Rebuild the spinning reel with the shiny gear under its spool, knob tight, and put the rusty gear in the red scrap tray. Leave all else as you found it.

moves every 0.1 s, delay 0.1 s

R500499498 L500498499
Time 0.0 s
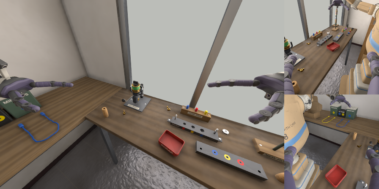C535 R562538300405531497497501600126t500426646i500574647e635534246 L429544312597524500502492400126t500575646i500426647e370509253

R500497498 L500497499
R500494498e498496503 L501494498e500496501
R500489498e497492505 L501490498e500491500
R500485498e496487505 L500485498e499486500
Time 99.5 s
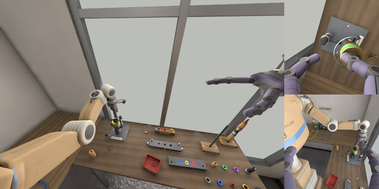C535 R564538304405531496497501600126t500426646i500574647e631534253 L454634372503599513525512404037t500525645i500471646e440584300

L498501483494491500500t500505501
L492501483493491501500t500506501
L487500485494492501500t500506501
L483500490496492501500t500506501
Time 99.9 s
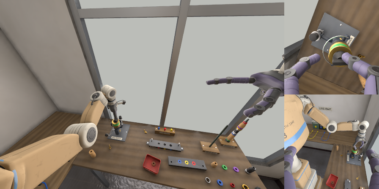C535 R564538304405531496497501600126t500426646i500574647e631534253 L453635367501600505535505406040t500528646i500471646e441586299

L481499495497492500500
L480499501499492500500
L483498506501492500500t500499500
L487498510504492499500
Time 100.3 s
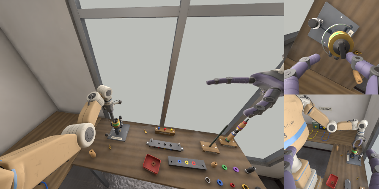C535 R564538304405531497497501600126t500426646i500574647e631534254 L446635366501600502546502411047t500535647i500471646e439586299

L492498512505492499500t500496499
L498498512505492498500t500495499
L504497511505492498500t500494499
L509497508505491498500t500494499
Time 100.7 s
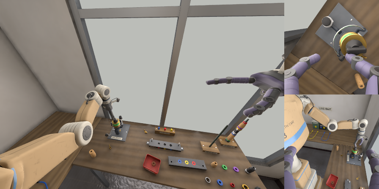C535 R564538305405531497497501600126t500426646i500574647e631534254 L444635372502600509557506418044t500532646i500471646e437585301

L513498504504491498500
L514499497501492499500
L514499492499492500500
L511500487497492500500t500502501
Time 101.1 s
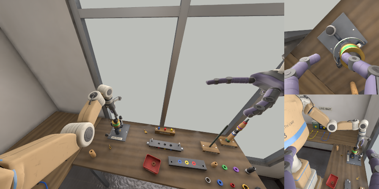C535 R564538304405531496497501600126t500426646i500574647e631534254 L449635373502599512565507425038t500526645i500471646e438585300

L507500484495491500500t500503501
L501500482494491500500t500505501
L496500482493492501500t500506501
L489500483493492501500t500506501
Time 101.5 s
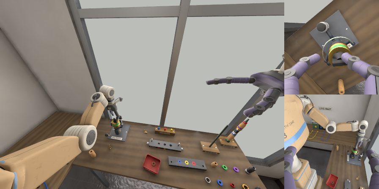C535 R564538304405531496497501600126t500426646i500574647e631534253 L451635367501600505574502433040t500527645i500471646e441587298

L485500487494492501500
L482500492496492501500
L481499498498492501500
L482499503501491500500t500498500
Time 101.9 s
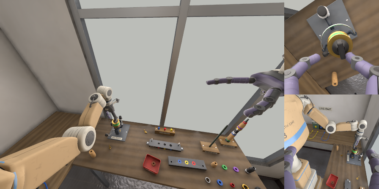C535 R564538304405531497497501600126t500426646i500574647e631534254 L444636363500600497583499444047t500534647i500471646e439588298

L486498507503492500500t500497500
L491498510504492499500t500495499
L496498512505492499500t500494499
L502498512505491499500t500494499
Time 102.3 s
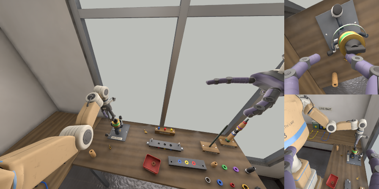C535 R564538304405531497497501600126t500426646i500574647e631534254 L441636367501600501588500452045t500533647i500471646e437588299

L507498510505491499500t500496500
L512499505504492499500
L515499500502492499500t500501500
L515499494500491499500
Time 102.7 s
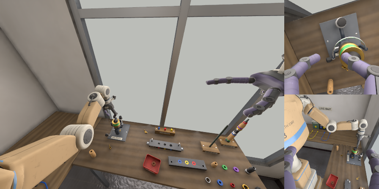C535 R564538304405531496497501600126t500426646i500574647e631534254 L444636370501600507593502463038t500526646i500471646e438587299

L514499490498491500500t500504500
L509500485496492501500t500505501
L505500482494492501500t500506501
L499499481493492501500t500505501
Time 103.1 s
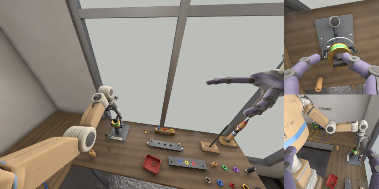C535 R564538304405531496497501600126t500426646i500574647e631534253 L449636365500600502597500476041t500528646i500471646e441589297

L494498482493492501500t500504501
L488499485494492501500
L485499489495492501500
L483499495497492501500
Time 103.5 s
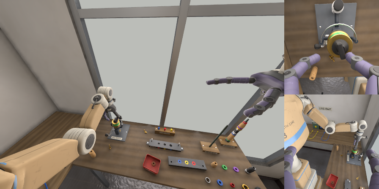C535 R564538304405531496497501600126t500426646i500574647e631534253 L446636360499600495599500486046t500534647i500471646e440590296

L483499499499492501500t500497499
L485499505501492501500t500496499
L488499509503491500500t500494499
L494498512505491500500t500494499
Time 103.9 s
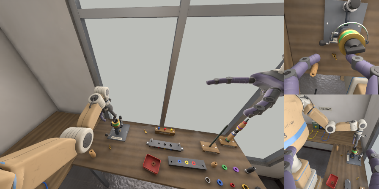C535 R564538304405531497497501600126t500426646i500574647e631534254 L441636361499600493600501498046t500534646i500471646e437589297

L499498513506492499500t500495499
L506499511505492499500
L511499507504491499500
L515499502503491500500t500502501
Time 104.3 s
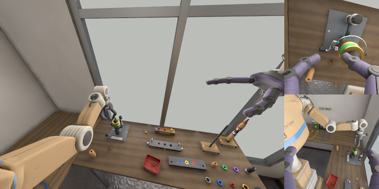C535 R564538305405531496497501600126t500426646i500574647e631534254 L441636366500600500599500510038t500526645i500471646e437588298

L516499497502492500500t500504501
L514499494500492500500t500505501
L510499493499492500500t500506501
L508499497500492500500t500505501
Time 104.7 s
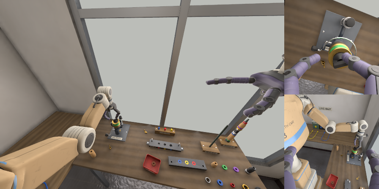C535 R564538304405531496497501600126t500426646i500574647e631534254 L447636365500600501598499522040t500527645i500471646e440589297

L508499500502492499500t500505501
L509500496500495500500
L509502490498498500500t500499500
L506502491
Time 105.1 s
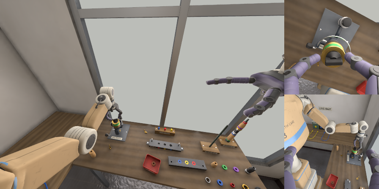C535 R564538304405531496497501600126t500426646i500574647e631534254 L451637364500600501595500531045t500532646i500471646e442589296

L502500495499500500500
L499499498
hold
hold
hold
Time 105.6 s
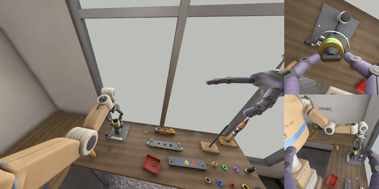C535 R564538304405531496497501600126t500426646i500574647e631534254 L452637363500600500595500531043t500531646i500471646e442590296

Lt500494500i500504501
hold
Lt500494500i500505500
Lt500494500i500506500
Lt500494500i500506500
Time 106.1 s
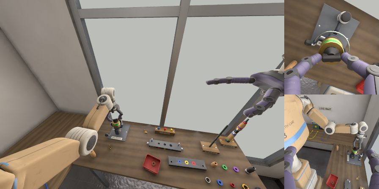C535 R564538304405531496497501600126t500426646i500574647e631534254 L452637363500600500595500531034t500525646i500474647e442590296

Lt500499499i500502499
Lt500485494i500522491
Lt500471486i500541478
Lt500462478i500551465
Li500550466
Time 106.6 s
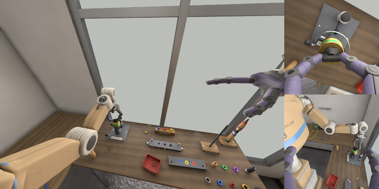C535 R564538304405531496497501600126t500426646i500574647e631534253 L452637363500600500595500531027t500522646i500478646e442590296

L499498499500502500500i500550466
L499498498500504500500
L499498498500512500500t500464480
L498498498500524500500
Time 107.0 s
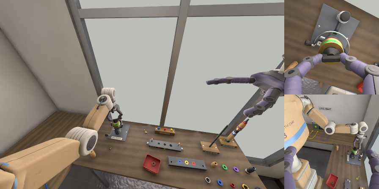C535 R564538304405531496497501600126t500426646i500574647e631534253 L452638363500600500597500523027t500521645i500478646e442590296

L498498499500536500500
L498498499500546499500
L498498499500549499500
L498498499500544500500
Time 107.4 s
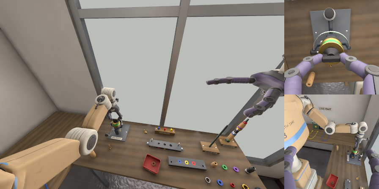C535 R564538304405531497497501600126t500426646i500574647e631534253 L452638363500600500594500466027t500521645i500478646e442590296

L498498499500536500500
L498498499500527499500
L498498499500522499500
L498498499500521500500e499493506
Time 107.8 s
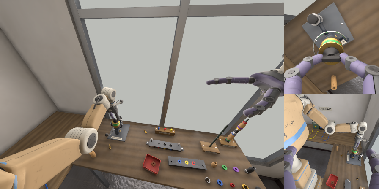C535 R563538304405531496497501600126t500426646i500574647e631534254 L452638363500600500572500431027t500521645i500478646e442589297

L498498499500520500500
L498498499500520499500
L498498500500520499500
L498498500500520500500
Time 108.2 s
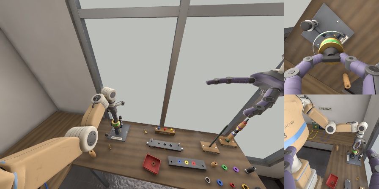C535 R563538304405531497497501600126t500426646i500574647e631534254 L452638363500600500553500415027t500521645i500478646e442588297

L498498499501520500500
L498498499501521500500
L498498500500518499500
L498498500500513499500
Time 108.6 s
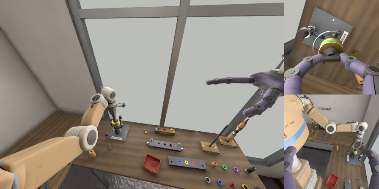C535 R563538305405531496497501600126t500426646i500574647e631534254 L452638363499600500528500404027t500521645i500478646e442588298

L498498500500509500500
L499498500500507500500
L499498500500507500500
L498498500500507500500
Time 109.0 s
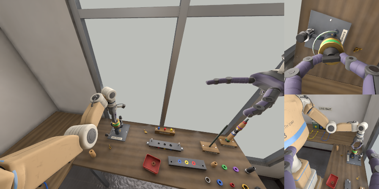C535 R563538305405531496497501600126t500426646i500574647e631534254 L452638363500600500516500401027t500521645i500478646e442587299

L498497500500508500500
L498497500500508500500
L498498500501507499500
L499498500501507499500
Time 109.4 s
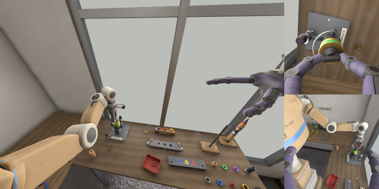C535 R564538305405531496497501600126t500426646i500574647e631534254 L452638363499600499507500400027t500521645i500478646e442586299

L499498500500508500500
L498499499500500500500
hold
hold
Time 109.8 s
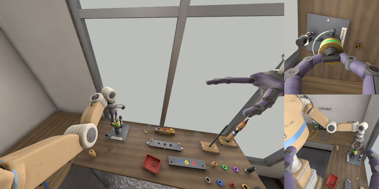C535 R564538305405531496497501600126t500426646i500574647e631534254 L452638363500600500505500400027t500521645i500478646e442586299

hold
hold
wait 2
Le500502498
hold
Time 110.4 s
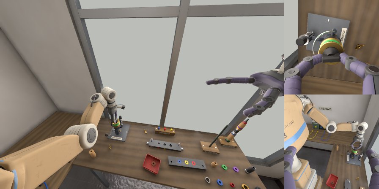C535 R563538305405531496497501600126t500426646i500574647e631534254 L452638363500600500505500400027t500521645i500478646e442587299

Le500504497
Lt500470485i500543475
L499498499t500488496i500519494
Lt500501500i500499500
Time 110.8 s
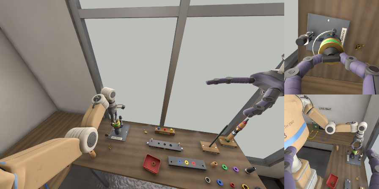C535 R564538305405531497497501600126t500426646i500574647e631534254 L452638363500600500505500400027t500521645i500478646e442589297

Lt500503500i500497500
L499497498500500500500t500504500i500495500
L499494498500497500500t500515500i500485500
L499489498500493500500t500521500i500480500
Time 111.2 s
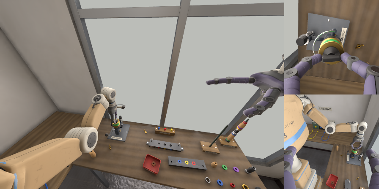C535 R564538304405531496497501600126t500426646i500574647e631534254 L452637363500600500505500400035t500526645i500474646e442589297

L499484497502489499500t500516500i500485500
L498482495504487499500t500507500
L497484490507486498500
L497487485510488497500e500522478
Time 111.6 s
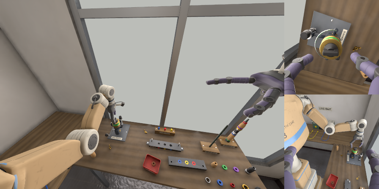C535 R564538304405531496497501600126t500426646i500574647e631534253 L452630361501600506524505403069t500543646i500457646e444592293

L497490482512489495500
L496490482513490495500
L495490482513489495500
L496490483513490495500
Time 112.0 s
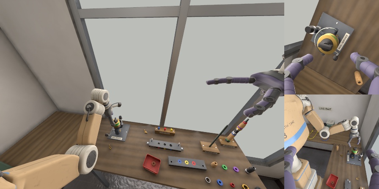C535 R564538304405531496497501600126t500426646i500574647e631534254 L451626355505597524539520410069t500543646i500457646e444602281

L496491483513490494500
L496491484512491494500
L497492486510492494500
L497493488508493495500
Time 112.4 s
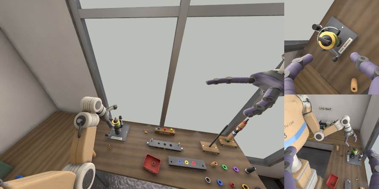C535 R564538305405531496497501600126t500426646i500574647e631534254 L450623350509591540551531419069t500543646i500457646e444608272

L497496492505496497500
hold
hold
hold
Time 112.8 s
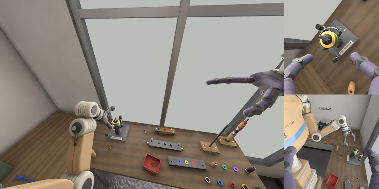C535 R564538305405531496497501600126t500426646i500574647e631534254 L449622348510588546556533424069t500543646i500457646e445610266

hold
hold
hold
hold
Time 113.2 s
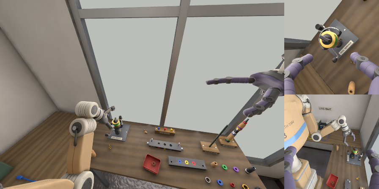C535 R564538305405531496497501600126t500426646i500574647e631534254 L449622348510588546556533424069t500543646i500457646e445610266

hold
hold
hold
hold
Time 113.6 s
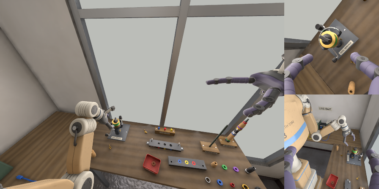C535 R564538305405531496497501600126t500426646i500574647e631534254 L449622348510588546556533424069t500543646i500457646e445610266

done
